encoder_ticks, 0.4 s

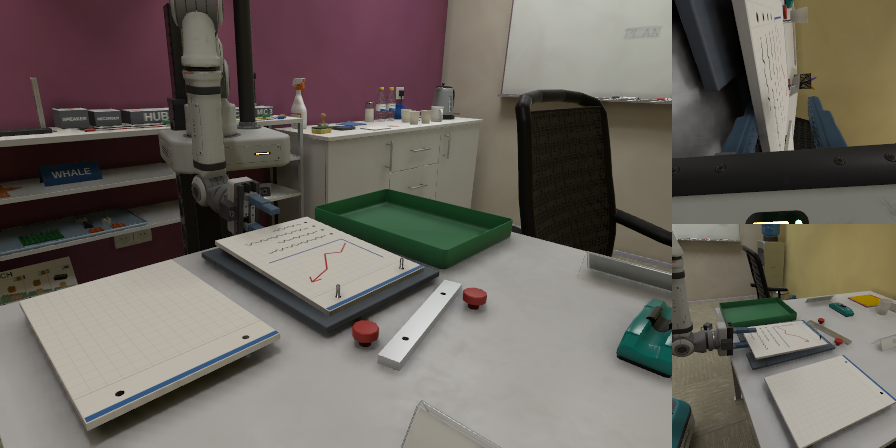R joints 14 64 121 -29 -88 88, 645 -33 53, 96 26 -11, 11 3 99, 45. Torso joints 486. Base. Camera 1389 -293 318, -83 45 -32, 47 88 1
2207,2771,3426,1715,1052,3044,45,486,0,0,2048

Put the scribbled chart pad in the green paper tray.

2207,2774,3425,1715,1043,3041,5,486,0,0,2048
